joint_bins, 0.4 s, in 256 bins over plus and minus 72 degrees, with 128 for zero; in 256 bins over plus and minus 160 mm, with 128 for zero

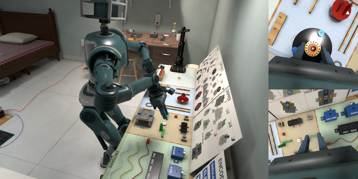R joints 79 86 -90 140 -123 77 76, 364 -334 935, 40 -13 -91, -30 -95 1, 27. L joints 62 42 -89 129 -142 87 86, 384 120 850, 41 -1 -91, -3 -100 0, 50. Torso joints 392. Base. Camera 188 -1161 1547, 1 87 -49, 100 0 2

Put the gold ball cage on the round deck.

128 128 128 128 128 128 128 62 128 128 128 128 128 128 128 152 128 128 128 128
